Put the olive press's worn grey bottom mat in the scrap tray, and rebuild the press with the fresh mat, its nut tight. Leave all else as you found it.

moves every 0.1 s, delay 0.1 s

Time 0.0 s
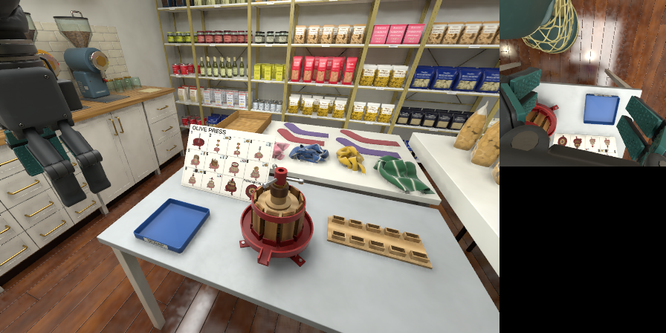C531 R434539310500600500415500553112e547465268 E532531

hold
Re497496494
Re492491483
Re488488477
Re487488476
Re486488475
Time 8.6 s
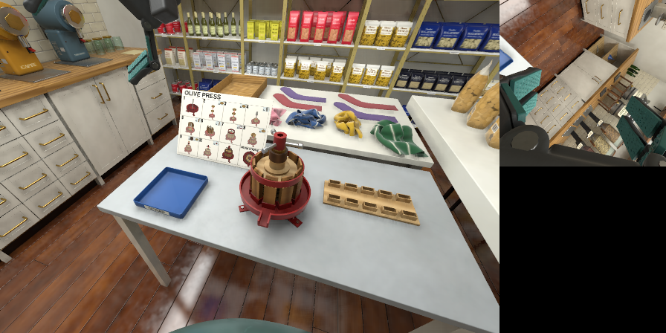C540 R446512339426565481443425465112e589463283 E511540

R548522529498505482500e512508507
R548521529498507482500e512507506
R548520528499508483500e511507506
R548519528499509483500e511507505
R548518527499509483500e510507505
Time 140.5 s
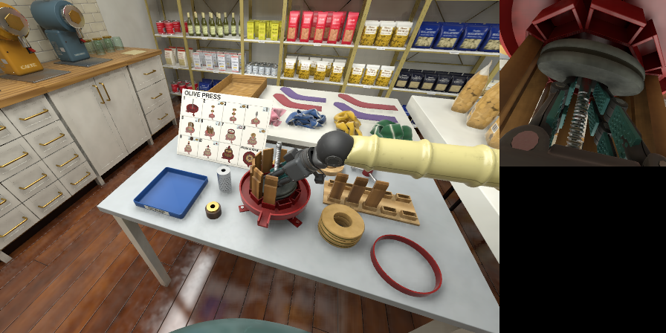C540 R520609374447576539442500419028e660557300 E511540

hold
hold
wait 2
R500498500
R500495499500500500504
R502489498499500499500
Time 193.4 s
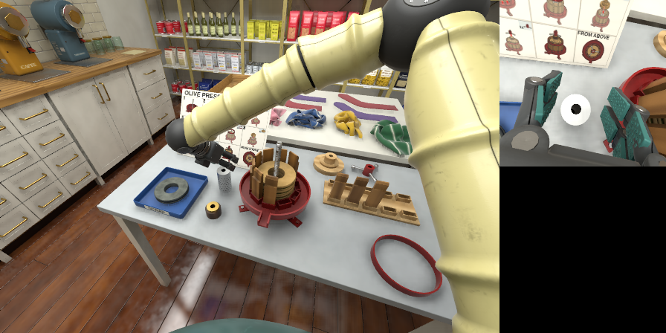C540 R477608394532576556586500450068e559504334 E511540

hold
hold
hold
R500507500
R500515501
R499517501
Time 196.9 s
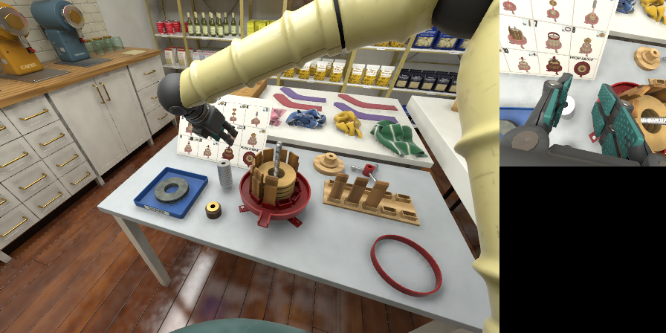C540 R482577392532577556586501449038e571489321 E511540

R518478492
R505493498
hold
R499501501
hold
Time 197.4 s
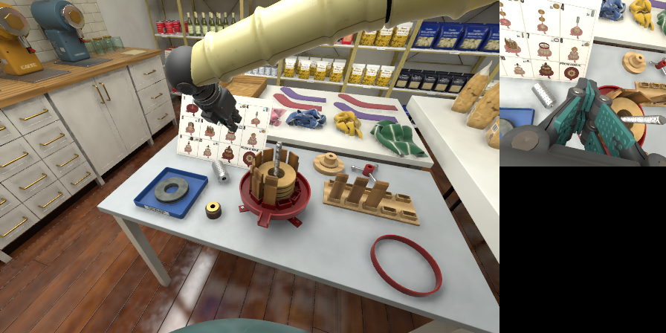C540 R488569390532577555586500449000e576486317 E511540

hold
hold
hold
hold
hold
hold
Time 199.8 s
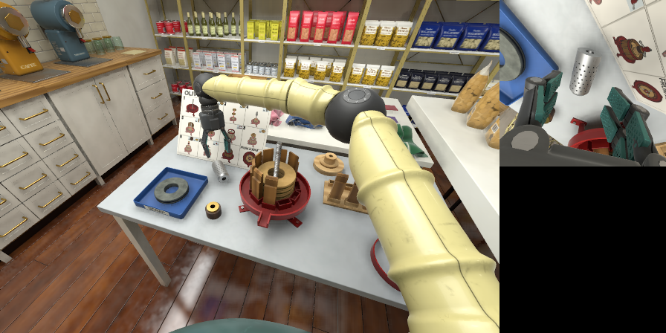C540 R467614415509596475592501539068e553549351 E511540

R500513500e499506501
Re501500500
hold
hold
hold
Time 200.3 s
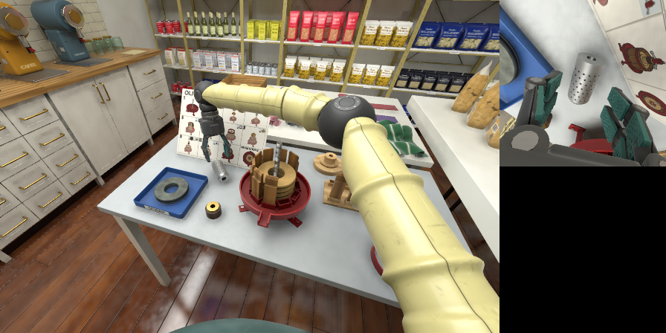C540 R467617416510597476592500539068e553550352 E511540

hold
R499500500e497494499
Re492483497
Re489474494
Re487472493
Re486473492
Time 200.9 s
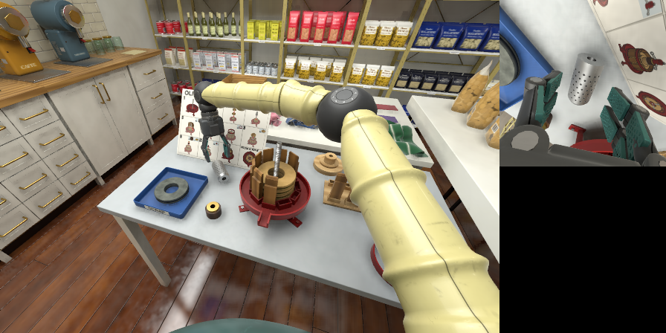C540 R467618416510597476592500539068e548540349 E511540

Re485475492
Re483476491
Re481478491
Re480479490
Re483483491
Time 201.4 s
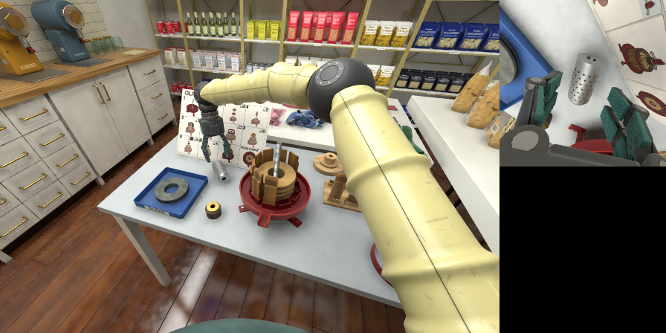C540 R467618416510597476592500539068e539528344 E511540

R501499500
hold
hold
hold
hold
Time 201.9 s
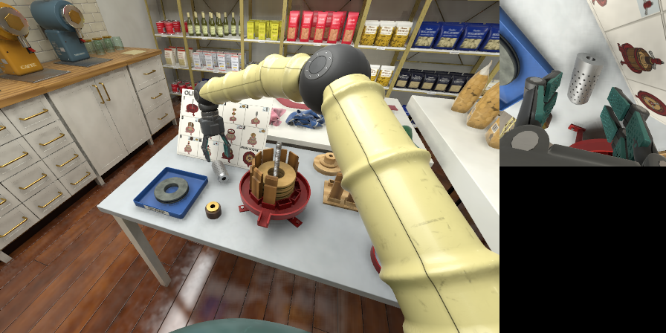C540 R467617416510597476592500539068e537526343 E511540

R500510499e504508504
R501520498e508517509
R501526498e511522510
R501525498500499500500e512523509
R501522498e508519507
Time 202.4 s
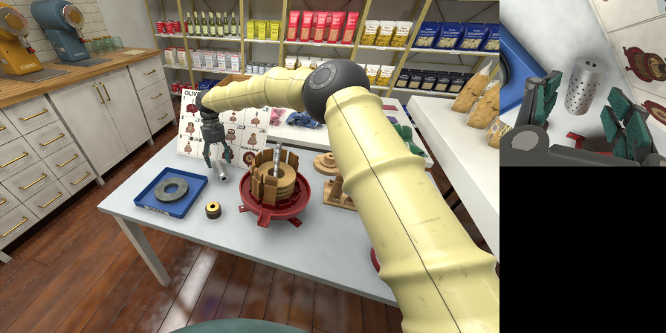C540 R467626415510597476592500539068e540532346 E511540

R501519499
R500516499
R499513499
R500507500
R500502500
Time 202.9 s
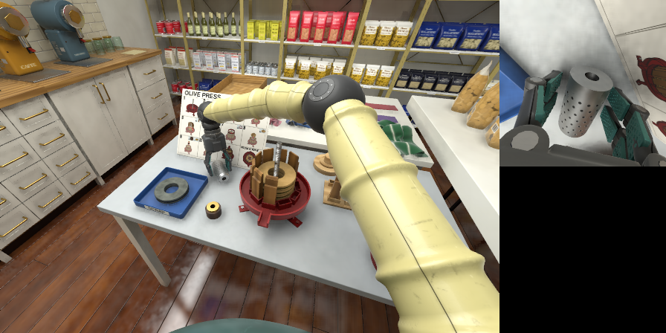C540 R467636415510597476592500540068e541539348 E511540

R500500500
R500500500500500500460
R500500500500500500460
R500500500500500500460
R500499499500500500460
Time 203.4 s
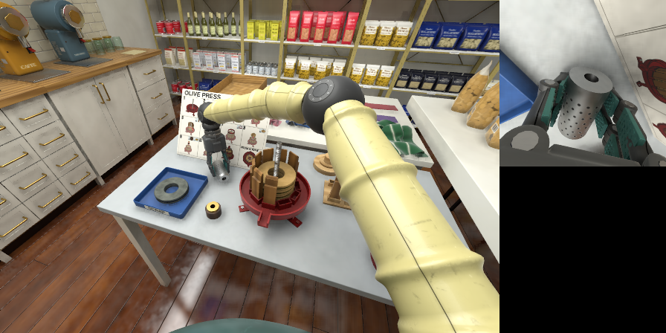C540 R467636415510597476592500540048e541539348 E511540

R500499499500500500490
R500499500500500500490
R500499500500500500490
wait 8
R500486500
R500473500
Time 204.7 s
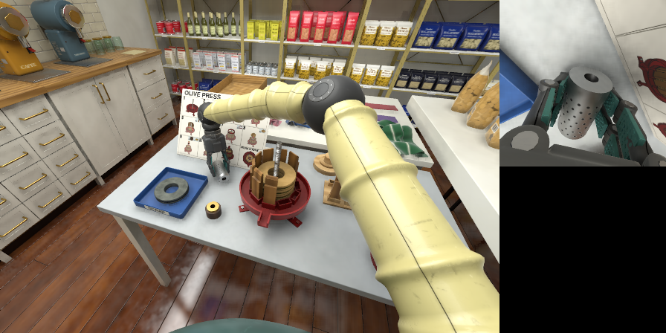C540 R467635415510597476592500540048e542538348 E511540

R500467500
R500470500500500499500
R501478500503502496500
R502488498506503493500
R502493497508504489500e489485493
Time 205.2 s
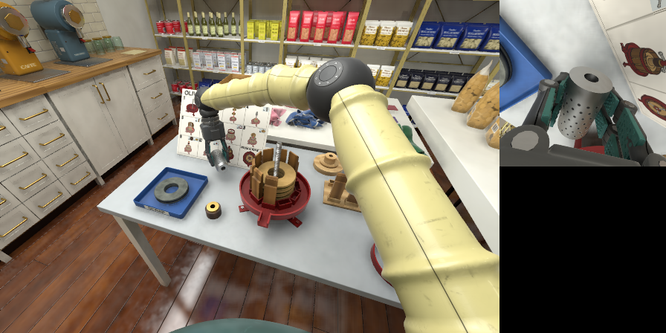C540 R468621415513597479593495538048e540528344 E511540

R503495498510506487500e490490495
R503495499512506487500e486487493
R503496498512506486500e480487491
R503495497512506486500e483492494
R503496497512506486500e485495495
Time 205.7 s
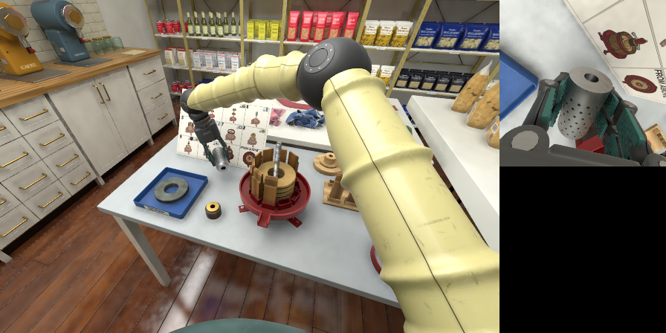C540 R470619414535593497591466523048e533522341 E511540

R503497497513505489500e491495496
R503497497515504491500e495492495
R503496498517503492500e499493496
R503497498517502493500e500493496
R503497497517501494500e501495498
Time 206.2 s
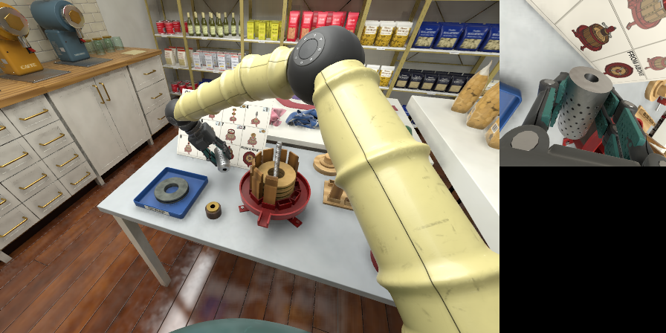C540 R471617413552583518584446503048e530518339 E511540

R503497497518501494500e504500501
R503497497518501494500e503502502
R503498497518501495500e503502502
R502498497518499499500e508500502
R502499497518497502500
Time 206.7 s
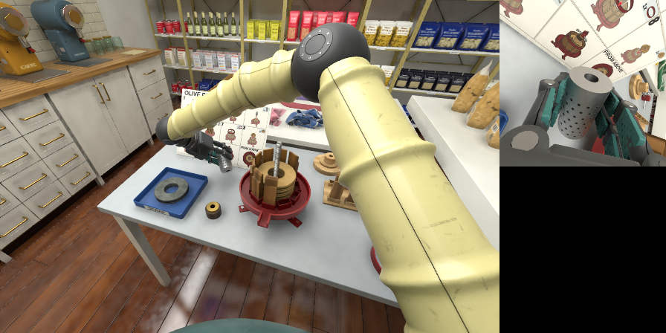C540 R473616411560567544579442482048e533518339 E511540

R503499497517496504500e503487494
R502499497518495504500
R502500497518496504500e498489494
R502500497517496504500e506499501
R502500497515494506500e517506506
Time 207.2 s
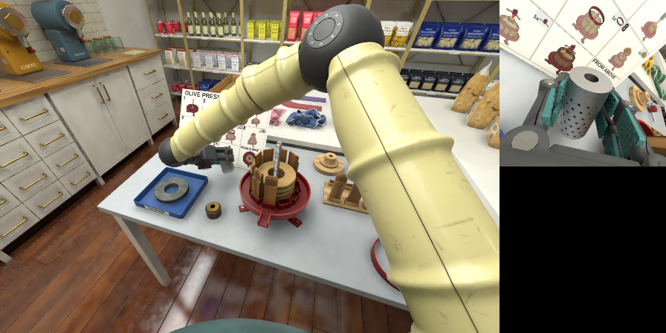C540 R474616410551551569585456470048e535513337 E511540

R503500498514493508500e518503504
R502500497513492509500
R501501496513491511500e516497501
R501501497512491512500e518500502
R503501498511491511500
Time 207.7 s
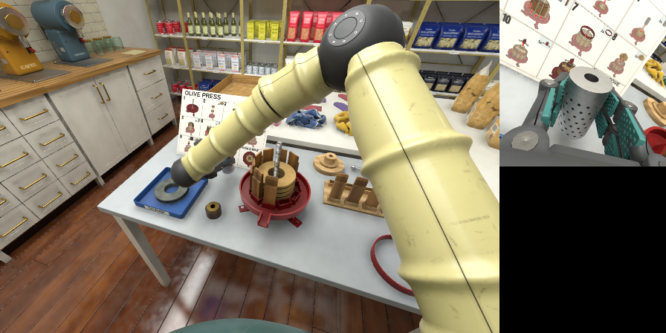C540 R475616409534539586594477474048e543513338 E511540

R502502498511491511500
R500503497511491511500e514508505
R501509498507494507500
R502515499503498502500
R500518499e496515507
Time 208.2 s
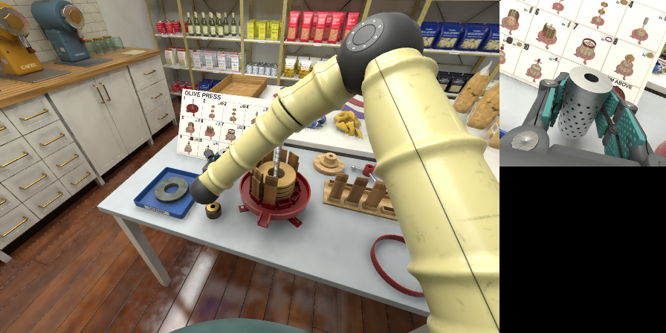C540 R476620408512526596599500487048e549517341 E511540

R499518499
R501512500
hold
hold
R500500499
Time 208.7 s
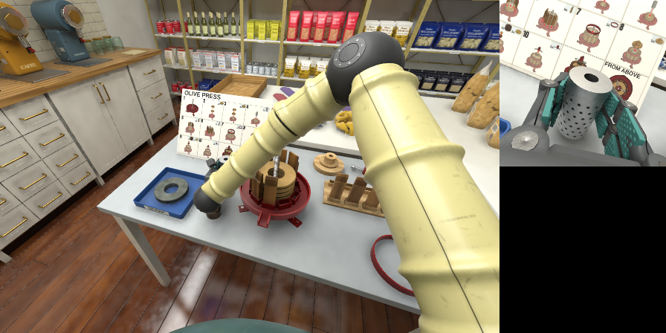C540 R476626407513526596599500487048e548521343 E511540

R500502500
R500504500
R500504499
R500499500
hold
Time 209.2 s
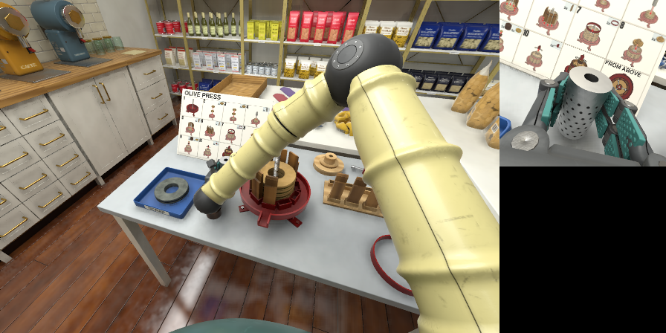C540 R476627407513525596599500487048e547522343 E511540

hold
hold
hold
R500500499
R500500499500500500521
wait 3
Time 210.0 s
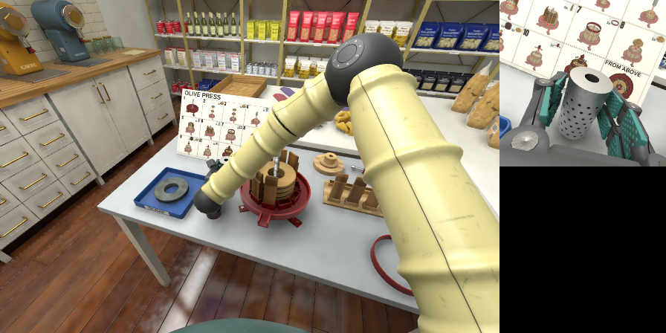C540 R476627407513526596599500487069e547522343 E511540

hold
R500497501496500501500
R500491502489500502500
R501487503485500502500e525483493
R501486503484500502500e526484493
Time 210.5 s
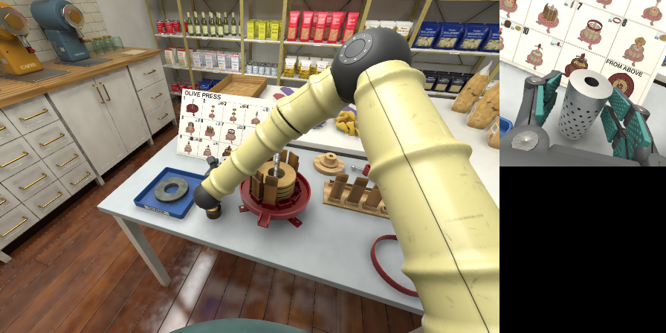C540 R476624408513536592599500487069e554517341 E511540

R501487504484500502500e524486493
R500487504484500502500e522487492
R500487503484500503500e521489493
R501486503484500503500e520491494
R501486503484500502500e518493495
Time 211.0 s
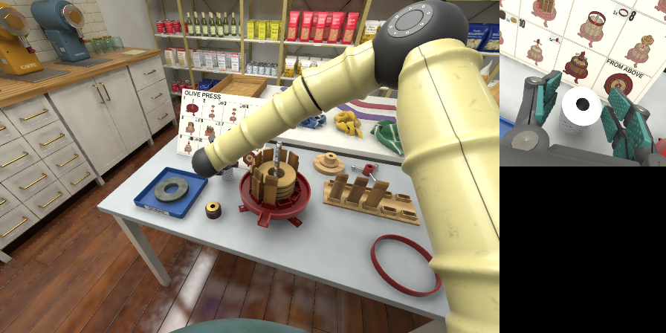C540 R476617410511562577599500486069e565510337 E511540

R500487503484500502500e516497496
R500490502489500502500
R500496501495499501500
hold
R500500500
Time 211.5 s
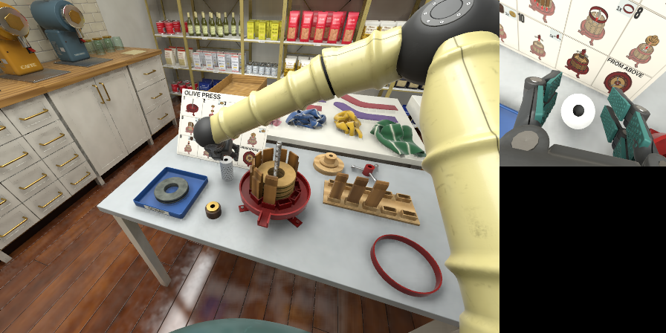C540 R477612411508577564599500487069e570509336 E511540

hold
R500503499
R500508498
R500508498
hold
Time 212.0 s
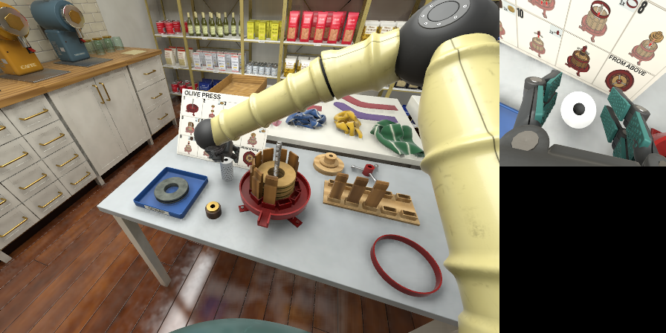C540 R477615410508577564599500487069e569510337 E511540

hold
R500500499500500500460
R500500499500500500460
R500500500500500500460
R500500500500500500460
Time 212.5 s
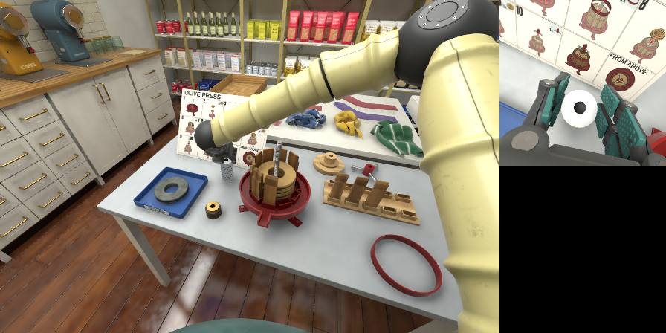C540 R477615410508577564599500487048e569510337 E511540

R499500500500500500490
R499500500500500500490
R500500500500500500490
R500500500
hold
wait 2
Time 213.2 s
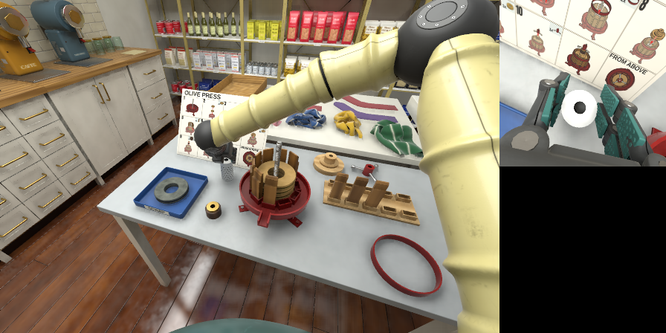C540 R477615410509577564599500487048e569510337 E511540

hold
hold
R500501500
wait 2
R500489501e503496498
R500475501500501501500e505489493
R500460500500503501500e504482489
R501451499501505500500e503478486
R505450497500506499500e504476484
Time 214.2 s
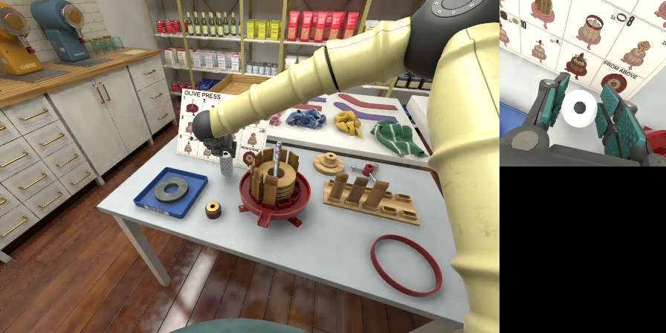C540 R477603410510577563599500484048e571503332 E511540

R510451493500506500500e508475481
R517454486500506500500e514474478
R523458481500506500500e520475477
R527462479500506500500e523477476
R530464478500506499500e525478474
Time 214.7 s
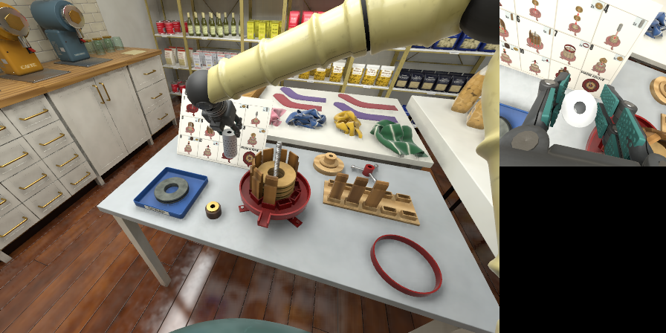C540 R484580404516577562597501474048e577492323 E511540

R530464477500506499500e525479473
R529464477500506500500e525481473
R529465477500506500500e525482472
R530465477499506499500e524483471
R530464477499506499500e524484470
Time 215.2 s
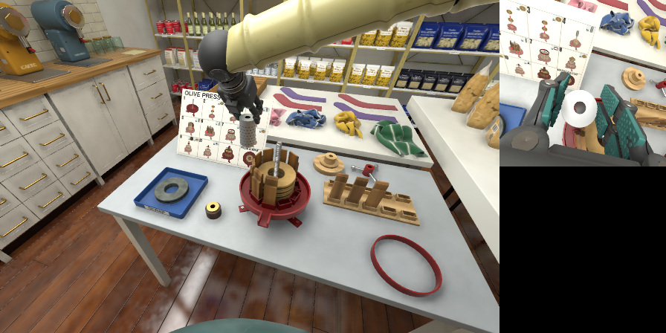C540 R502558390523576560593501463048e594479304 E511540

R529464477500506500500e523486470
R530464477500506500500e523487469
R529467477500506499500e521489470
R525483481500506499500
R518501486500506500500
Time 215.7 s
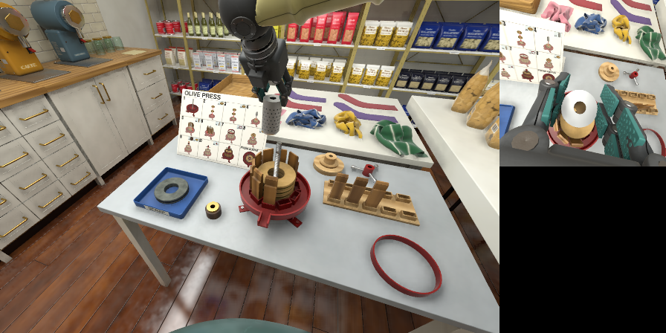C540 R518540378529576557589501454048e606473289 E511540

R510513493499504500500
R503518498499502499500
R499512500e498503506
R499504500
hold
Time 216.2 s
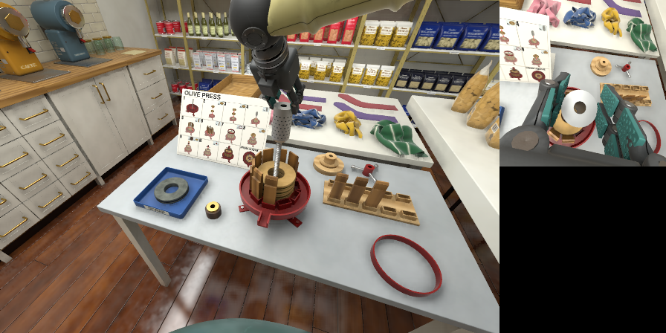C540 R522545375533577555586500449048e607474289 E511540

R500499499
hold
hold
hold
R499499500
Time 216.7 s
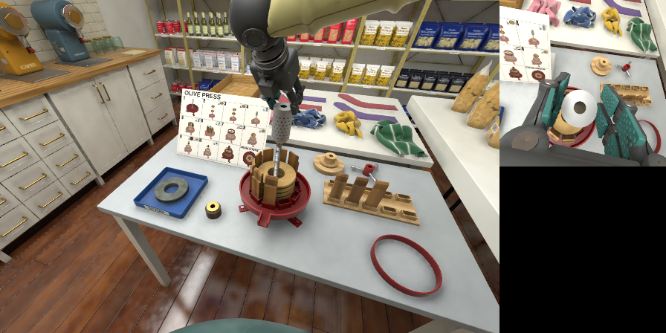C540 R522545375533577555586500449048e607474289 E511540

hold
hold
hold
hold
R500501500
R500503500
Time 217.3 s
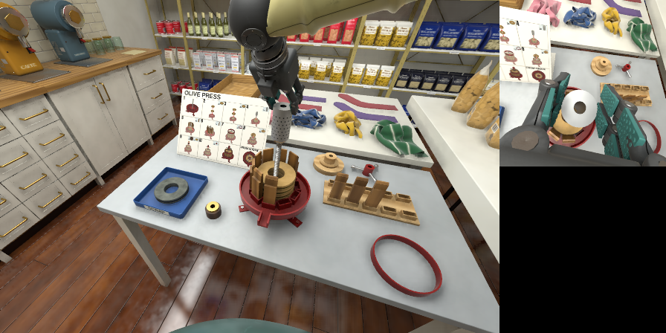C540 R522546375533577555586500449048e607474290 E511540

R500505500
R499505499
R499505499
R500504500
hold
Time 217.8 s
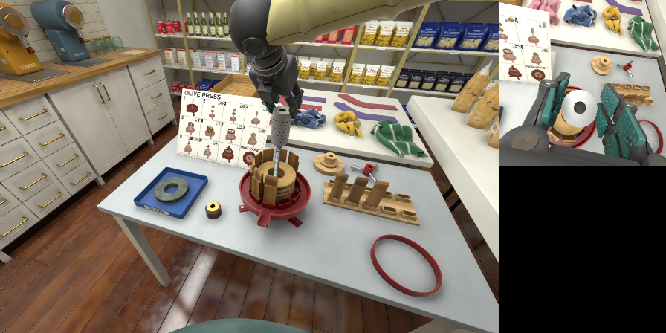C540 R521548375533577555586500449048e607474290 E511540

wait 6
R500499500
hold
hold
R500513500
R500526500e500507511
R499533500e499509514
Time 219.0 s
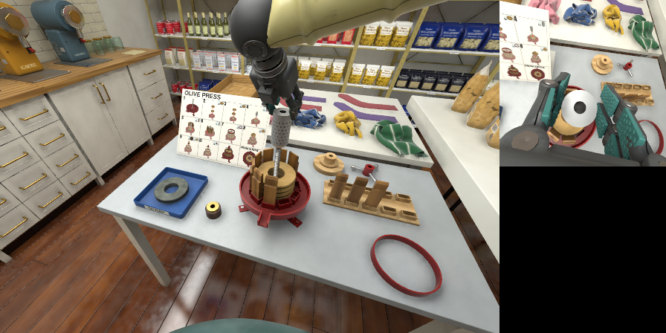C540 R522553375533577555586500449048e607476293 E511540

R499534500e497508514
R499534499e496508514
R500535499e497509515
R500534500e496510515
R500535500e496511516
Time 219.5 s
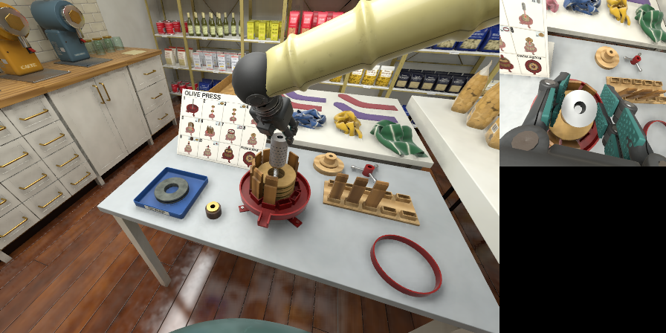C540 R522570375533576555586500449048e605479299 E511540

R500534500e495512516
R500534500e495512516
R500533500e494512516
R500530500e495511515
R500522499e496509511
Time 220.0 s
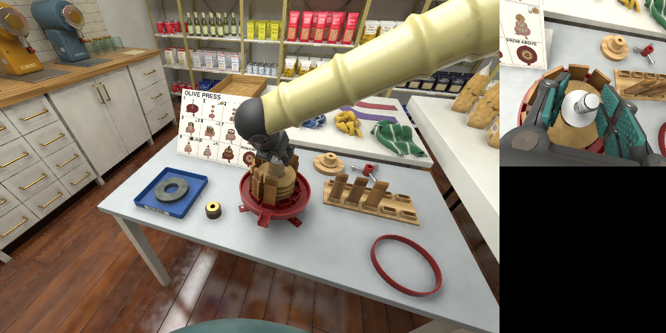C540 R522591375533576555586500449047e601487310 E511540

R500514499
R500506500
hold
hold
R500500500500500500516
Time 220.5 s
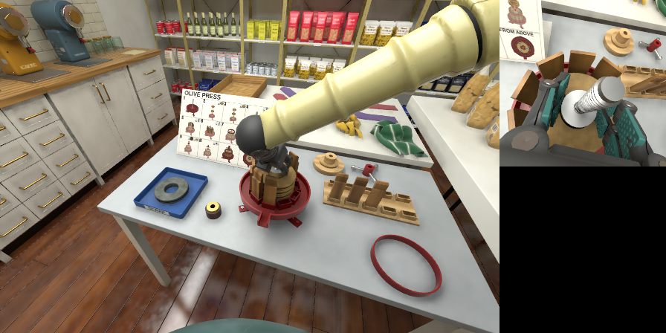C540 R522596375533577555586500449047e600489312 E511540

hold
hold
hold
hold
hold
R500487500
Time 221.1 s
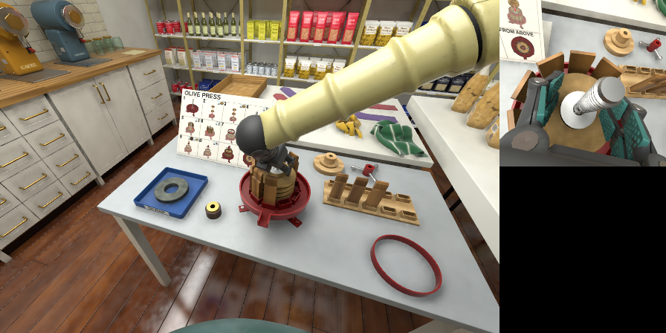C540 R522596375533577555586500449064e600489312 E511540

R500473500500501501497e506490486
R499460499499507504500e509488483
R500454499497513507496e508488482
R501450501496517509500e508488482
R503451500496519510495e508490484
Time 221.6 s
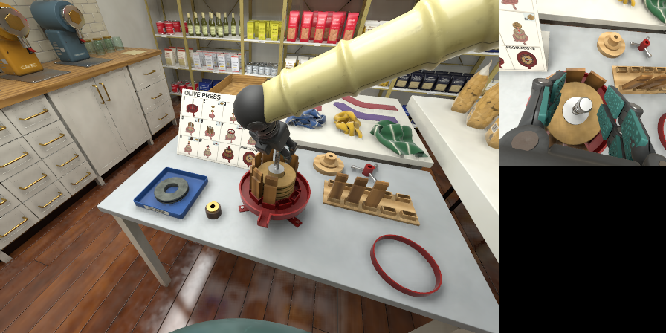C540 R522578375534581549578505438057e604482302 E511540

R511462500496522511500e512496487
R520478501495524513496e519503490
R531501502495524513500e526511494
R538519502495522511497e531517497
R540529502495520510500e534522498
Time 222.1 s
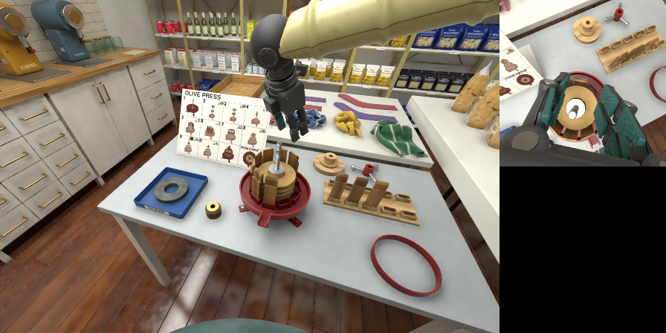C540 R533566375530591527543513411045e616485298 E511540

R540532502496520510497e535524497
R540532501496519510500e535524494
R539532500496518510496e534525493
R539532501496519510500e534526491
R540533501496519510497e534527490
